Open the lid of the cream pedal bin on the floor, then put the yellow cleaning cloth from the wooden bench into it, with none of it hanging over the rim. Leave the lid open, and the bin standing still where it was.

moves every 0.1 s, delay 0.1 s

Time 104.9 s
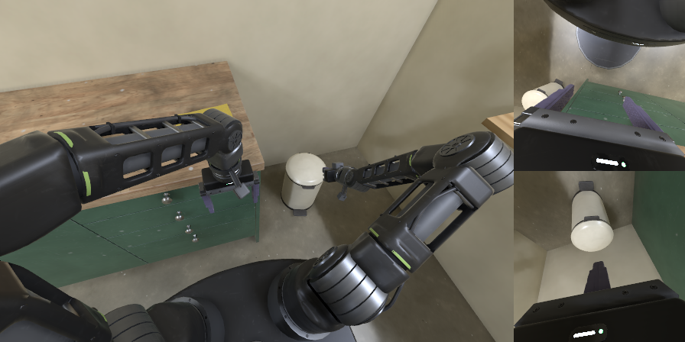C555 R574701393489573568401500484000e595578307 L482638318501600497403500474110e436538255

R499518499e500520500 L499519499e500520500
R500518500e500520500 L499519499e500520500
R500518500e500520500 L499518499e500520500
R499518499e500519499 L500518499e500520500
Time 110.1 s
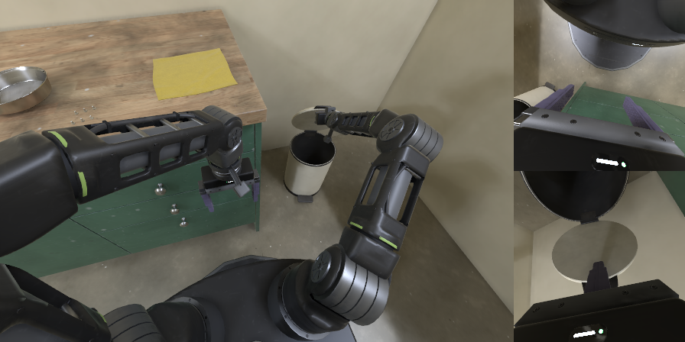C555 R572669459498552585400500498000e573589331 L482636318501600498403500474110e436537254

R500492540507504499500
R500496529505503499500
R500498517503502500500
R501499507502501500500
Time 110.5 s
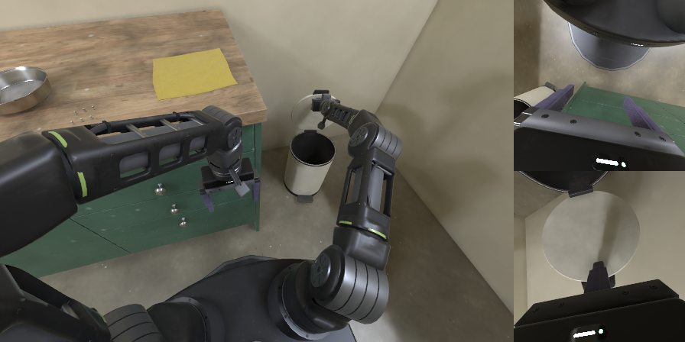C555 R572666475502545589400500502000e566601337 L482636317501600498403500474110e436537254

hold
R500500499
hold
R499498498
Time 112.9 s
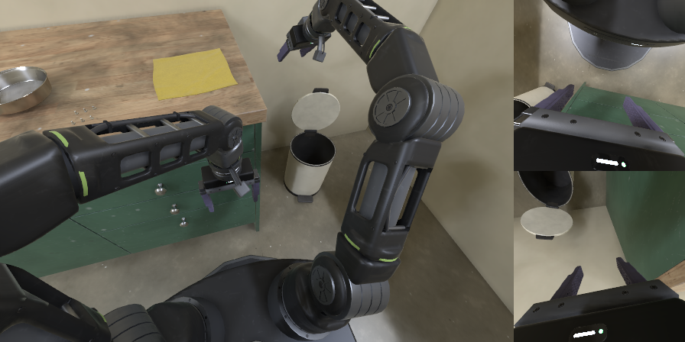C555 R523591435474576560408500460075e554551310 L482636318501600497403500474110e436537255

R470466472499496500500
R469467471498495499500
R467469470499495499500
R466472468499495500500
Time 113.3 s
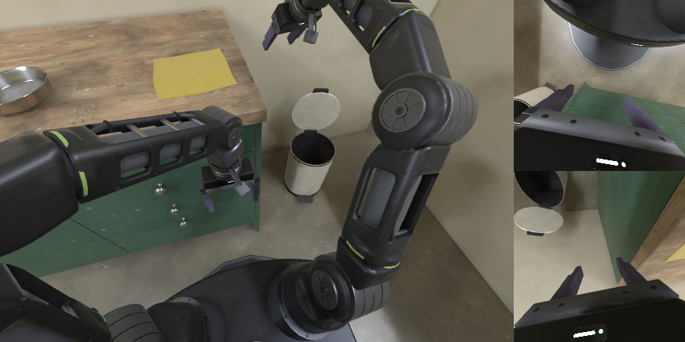C555 R510577422471577557411501454075e552546304 L482636318501600497403500474110e437537255

R466475466499495500500
R465478466498495499500
R463481465498495499500
R462484464498495499500
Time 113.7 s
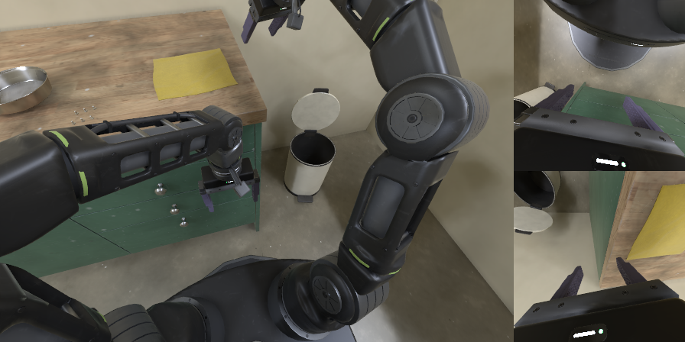C555 R497567410468578554414500449075e550544300 L482636318501600497403500474110e437537255

R462488463498494499500
R463491464498494499500
R464494465498494499500
R468497468498495499500
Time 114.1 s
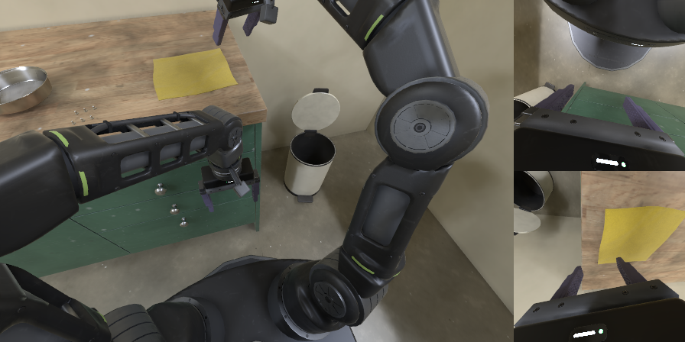C555 R478562392464580549419500441075e546541295 L482636318501600497403500474110e437537255

R477499477498496499500
R486500485
R494501493
R498499497500499500500
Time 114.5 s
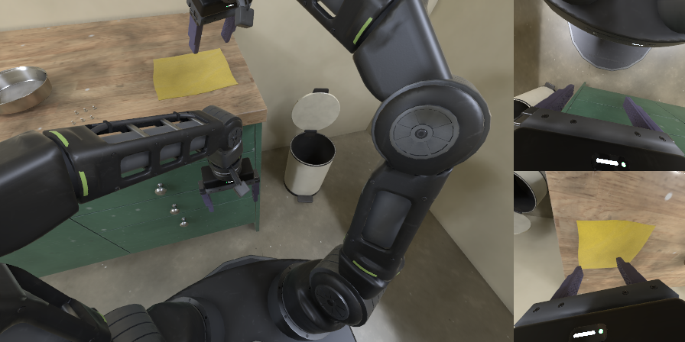C555 R470562384463581545422500437075e545541295 L482636318501600497403500474110e437537255

R500499499
hold
R499500500
R494503502499500499500
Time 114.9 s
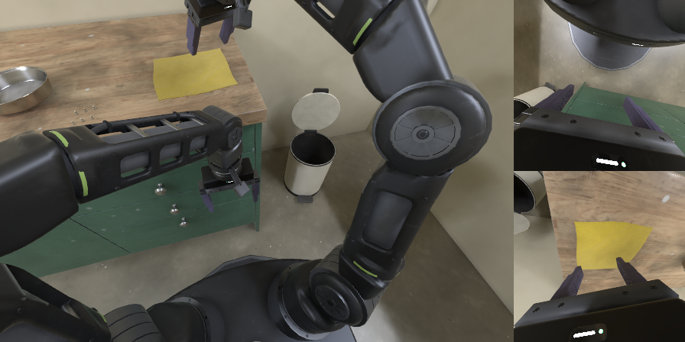C555 R469562383463581545423500437075e545541295 L482636318501600498403500474110e437537255

R487507505
R478514508499500499500
R473519510498500498500
R473524511498500498500
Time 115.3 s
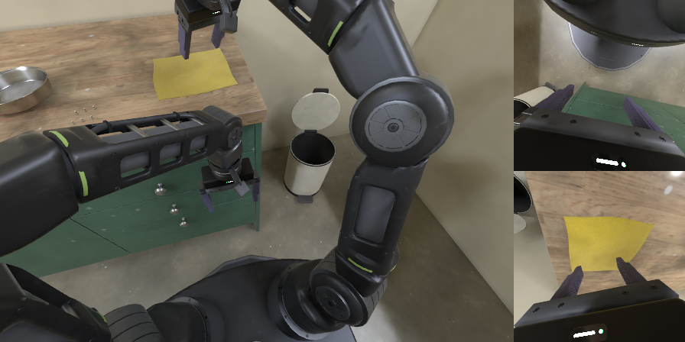C555 R460568387465583543423500437075e537544301 L482636318501600498403500474110e437537255

R476527509498500499500
R485523505499500499500
R493518502
R497513500
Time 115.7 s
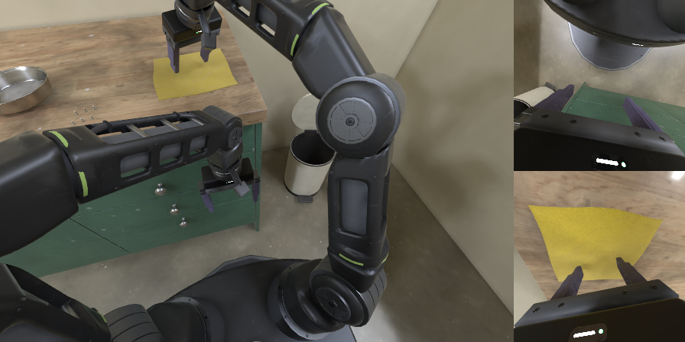C555 R453578390467585541423500437075e532546305 L482636318501600498403500474110e437537255

R499510499
R500505499
hold
hold
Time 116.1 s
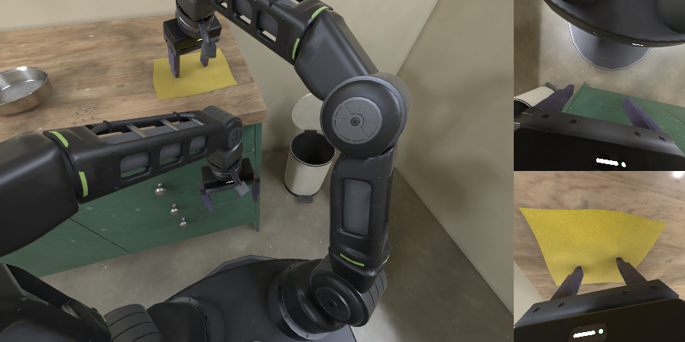C555 R453580390466584542423500437075e533546304 L482636318501600498403500474110e437537255

R500505499499500499490
R500505499499500499490
R500505499499500499490
R500505499499500499490
R500505499499500499490
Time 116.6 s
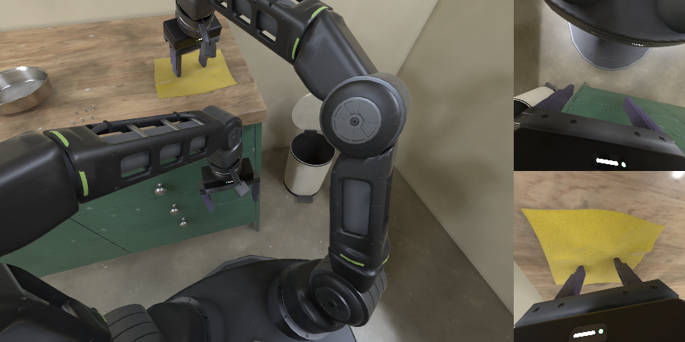C555 R453580390466584541423500437065e533546304 L482636318501600498403500474110e437537255

R500505499500500499490
R500505499500500499490
R501505500499500499490
R501505500499500499490
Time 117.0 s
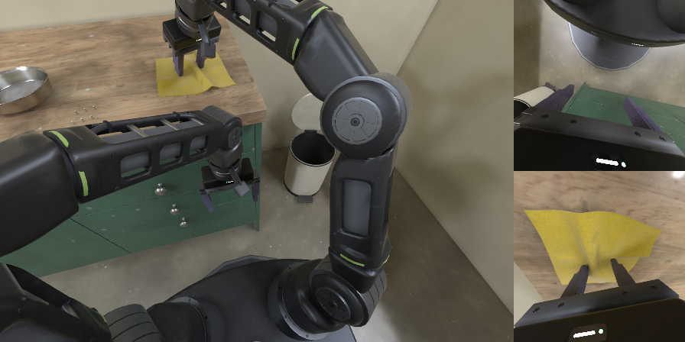C555 R453580390466584542423500437046e533546304 L482636318501600498403500474110e437537255

R501505500499500499490
R500505499499500499490
R500505499500500499490
R500505499500500499490
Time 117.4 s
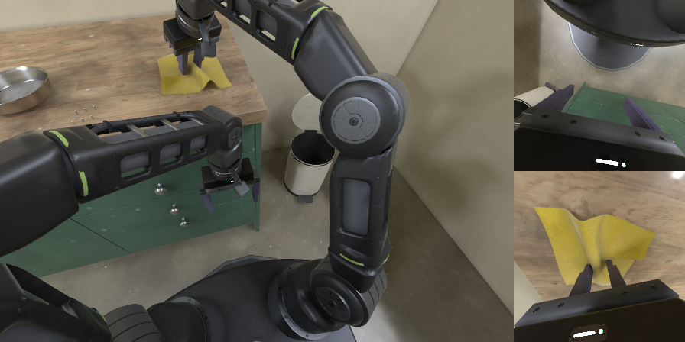C555 R453580390466585541423500437027e533546304 L482636318501600498403500474110e437537255

R501505500499500499490
R501505500499500499490
R501505500499500499492
R500505500500500499494
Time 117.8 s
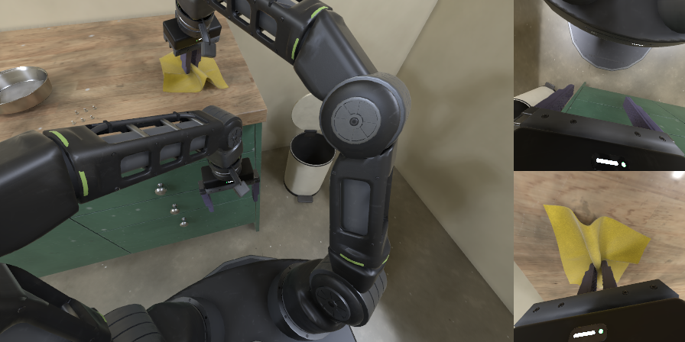C555 R453580390466585541423500437008e533546304 L482636318501600498403500474110e437537255

hold
hold
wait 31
R500501500499500500500
R501494500500500501500
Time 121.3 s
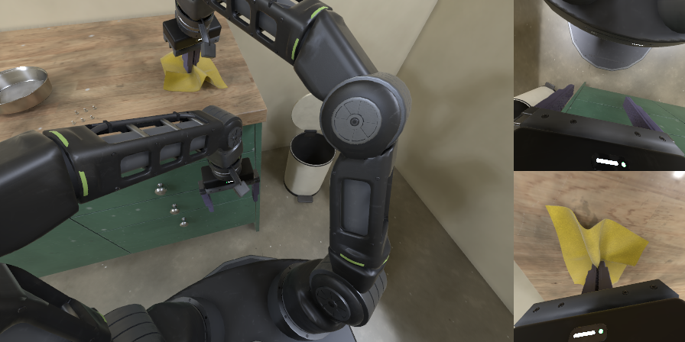C555 R453580390466584542423500437003e533546304 L482636318501600498403500474110e437537255

R503482500503500502500
R505468500505500504500
R510461501506500505500
R517459503507500505500
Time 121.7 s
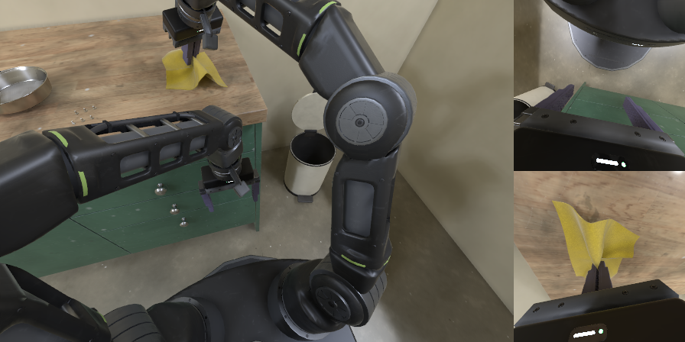C555 R455571391463581545423500437003e535545302 L482636318501600498403500474110e437537255

R522461504506500505500
R525464504506500505500
R524471504505500504500
R519480503504500503500
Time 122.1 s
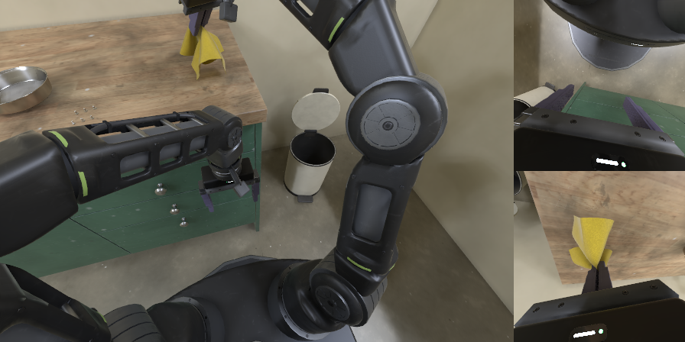C555 R464554393457573553423500437003e542542298 L482636318501600498403500474110e437537255

R512489501
R505495500
hold
hold
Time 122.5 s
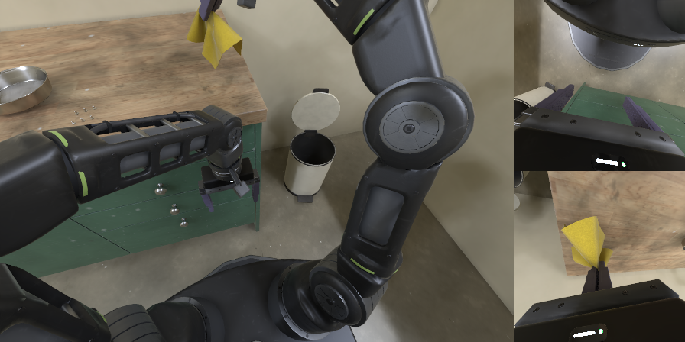C555 R469550394455571554423500437003e544542297 L482636318501600498403500474110e437537255

hold
hold
R500499498
R500500498
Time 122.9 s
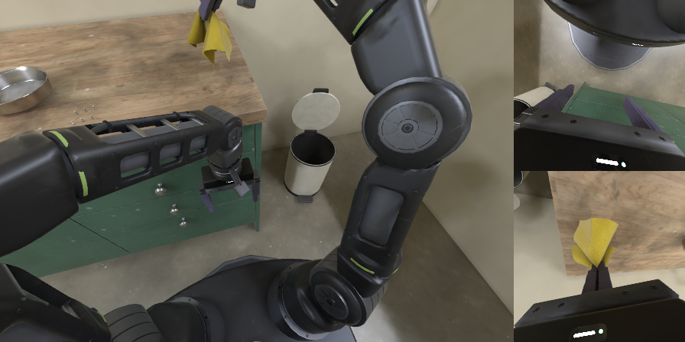C555 R469550394455571554423500437003e544542297 L482636318501600498403500474110e437537255

hold
hold
hold
hold
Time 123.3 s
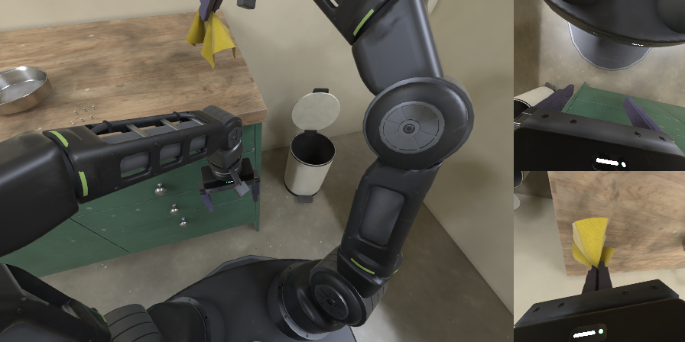C555 R469550394455571554423500437003e544542297 L482636318501600498403500474110e437537255

R512498505500503500500
R525497513500506500500
R538499520500508500500
R545503524500510500500
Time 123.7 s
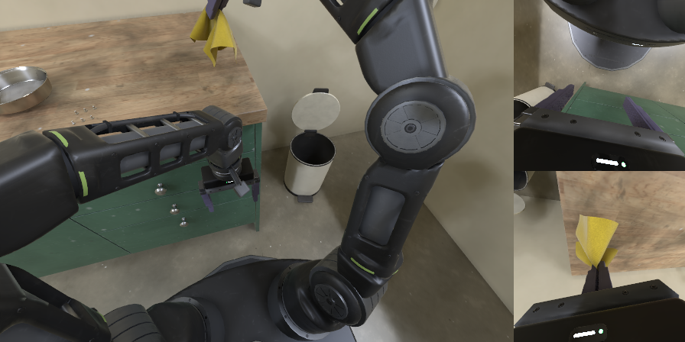C555 R476550398459571557419500441003e546542297 L482636318501600498403500474110e437537255

R549509525500511500500
R548515524500510499500
R546521523499510499500
R543526522499510500500
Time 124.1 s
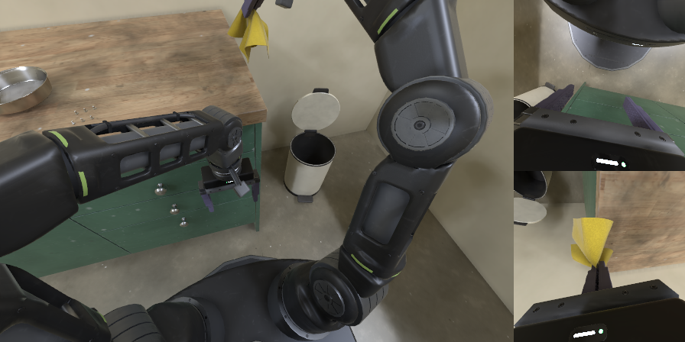C555 R495554408467572562412500453003e550543297 L482636318501600498403500474110e437537255

R542531521499509499500
R540533519500509499500
R538535518500509499500
R536538516499508500500
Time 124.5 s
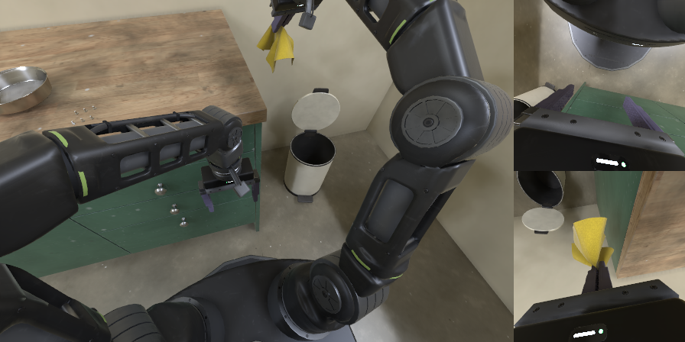C555 R515570419478573565405500468003e555543297 L482636318501600498403500474110e436537255

R533541516499507500500
R532542515499507499500
R530543513499507499500
R529544512499506500500
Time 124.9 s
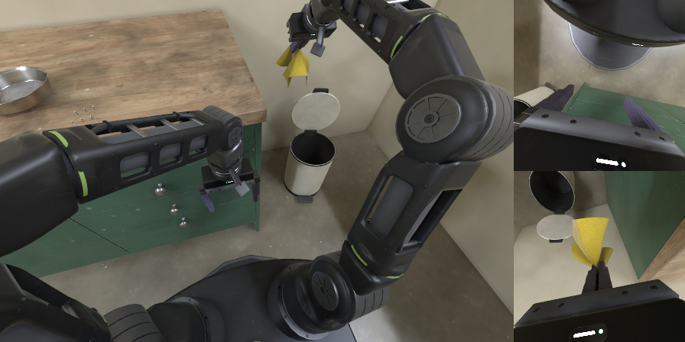C555 R530589426486574565402500478003e557545299 L482636318501600498403500474110e436537255

R528544512499506500500
R527546511499506500500
R525546510499505500500
R524547510499505499500
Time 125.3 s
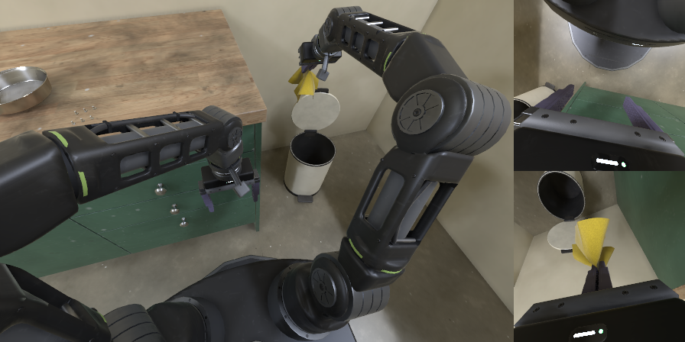C555 R543609432491576565401500487003e558548305 L482636318501600498403500474110e436537254

R523548510499505499500
R522548509500505500500
R522549508500505500500
R521549508499504500500
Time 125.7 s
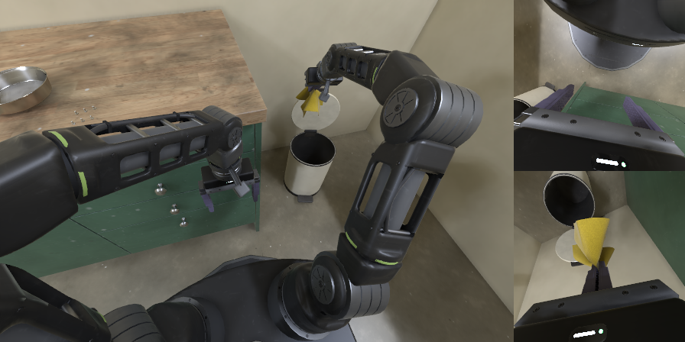C555 R553631436497577564400500495003e559554313 L482636318501600498403500474110e436537254

R519549508499504500500
R519549507499504500500
R518549507500504500500
R517550507500504499500
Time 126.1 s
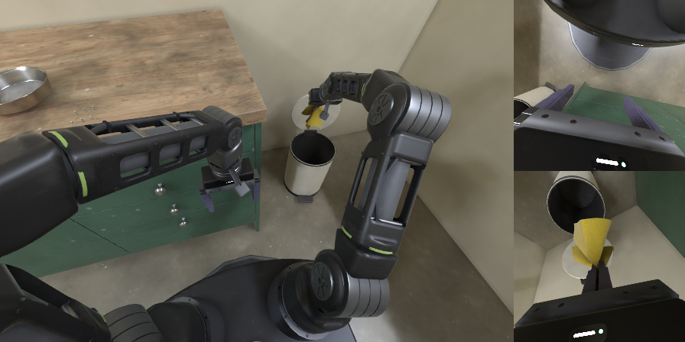C555 R562654440500578563400500501003e560565323 L482636318501600498403500474110e436537254

R516551506499503499500
R514551506499503500500
R514551505500503500500
R512552504500503500500
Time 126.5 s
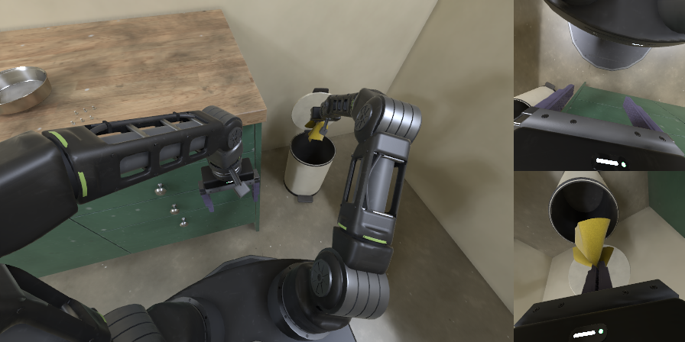C555 R569678443503579561400500506003e561579332 L482636317501600498403500474110e436537254

R510552504500502500500
R508551503500502500500
R505549501
R501546501
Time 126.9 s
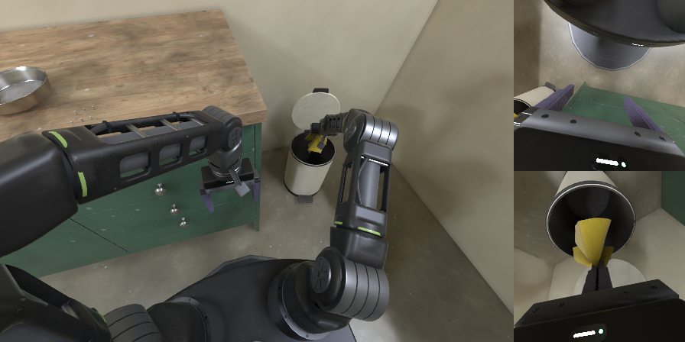C555 R573701445505580560400500509003e562597338 L482636317501600498403500474110e436537254

R499544500
R499543500
R499542500
R499540499
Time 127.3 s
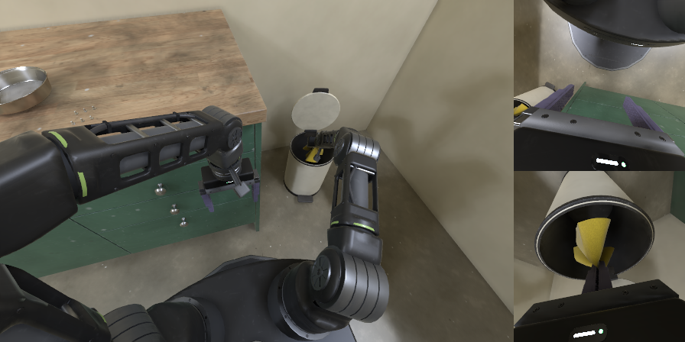C555 R573719445505580560400500509003e562610339 L482636317501600498403500474110e436537254

R499530499
R500518500
R499508500
hold
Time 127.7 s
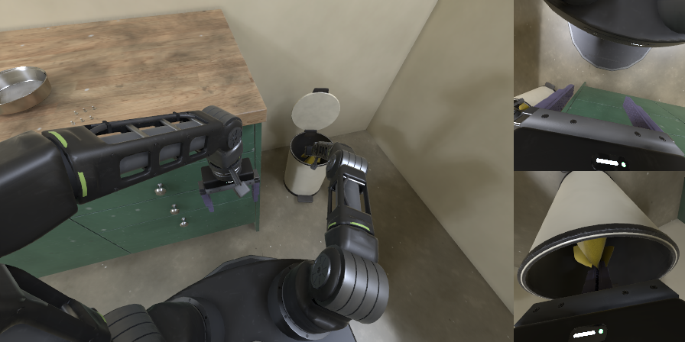C555 R573734445505580560400500509003e561627338 L482636317501600498403500474110e436537254

R500498500
hold
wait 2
R500497500
hold
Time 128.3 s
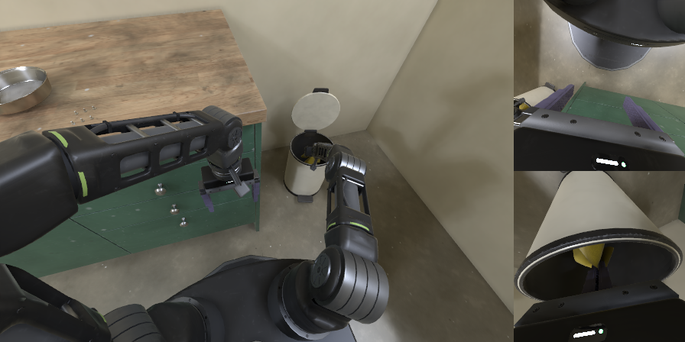C555 R573734445505579561400500509003e561627338 L482636317501600498403500474110e436537254

R499498500
hold
hold
R500498500
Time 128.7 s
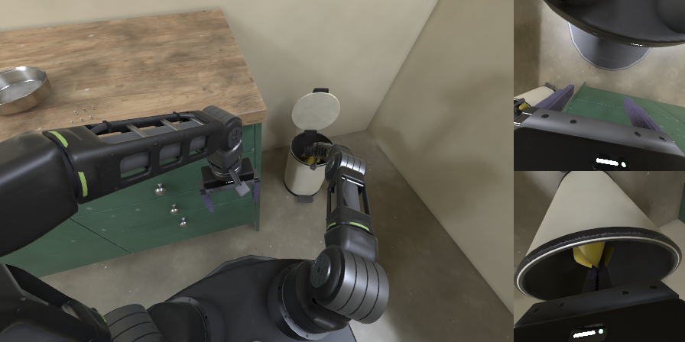C555 R573734445505579561400500509003e561627339 L482636317501600498403500474110e436537254

R500498500500500500537
hold
hold
hold
hold
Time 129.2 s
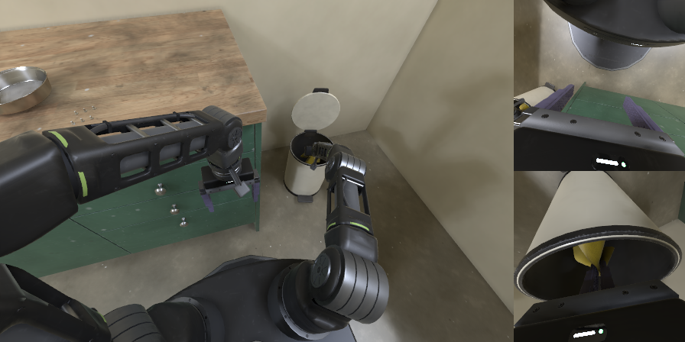C555 R573734445505579560400500509012e561627338 L482636317501600498403500474110e436537254

hold
hold
hold
R500498499500500500540
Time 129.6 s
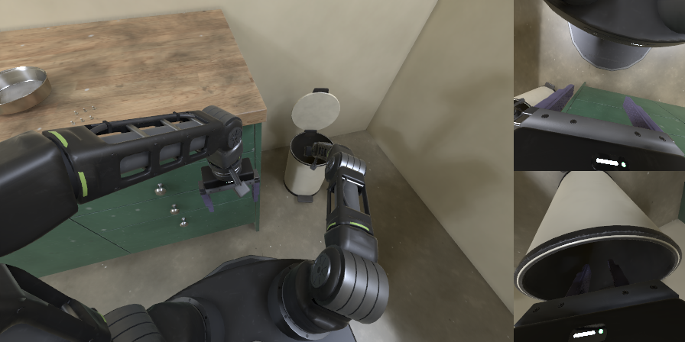C555 R573734445505579560400500509040e561627338 L482636317501600498403500474110e436537254

R500492499500500500540
R500482499500500500540
R499469499500500500540
R499458497499500500540
